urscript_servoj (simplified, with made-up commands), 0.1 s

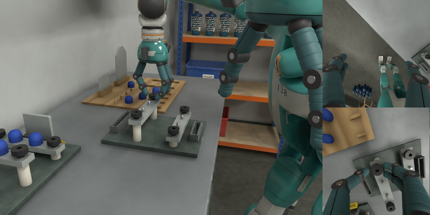R joints 109 74 -92 112 101 -76 -66, 450 -228 943, -1 0 -100, -57 82 0, 30, tips 0 -24 145, 12 23 147, -12 24 147. L joints 133 69 -107 92 -61 84 -47, 507 232 1076, 0 0 -100, 0 -100 0, 126, tips 0 75 145, 12 -74 147, -12 -74 147. Torso joints 452. Base. Camera 736 435 1180, -40 -84 -36, -91 42 2
right: servoj([1.8981, 1.2966, -1.6060, 1.9533, 1.7628, -1.3311, -1.1573])
right: rq_move(194)
right: set_thumb([0.000, -0.024, 0.145])
right: set_index([0.012, 0.023, 0.147])
right: set_middle([-0.012, 0.024, 0.147])
left: servoj([2.3217, 1.2036, -1.8621, 1.6021, -1.0611, 1.4614, -0.8223])
left: rq_move(0)
left: set_thumb([0.000, 0.075, 0.145])
left: set_index([0.012, -0.074, 0.147])
left: set_middle([-0.012, -0.074, 0.147])
set_torso([0.452])
set_base([0.000, 0.000, 0.0000])

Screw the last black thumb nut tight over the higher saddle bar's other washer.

right: servoj([1.8974, 1.2956, -1.5969, 1.9553, 1.7586, -1.3383, -1.6398])
left: servoj([2.3266, 1.2065, -1.8611, 1.6043, -1.0612, 1.4637, -0.8211])
set_base([0.000, 0.000, 0.0005])
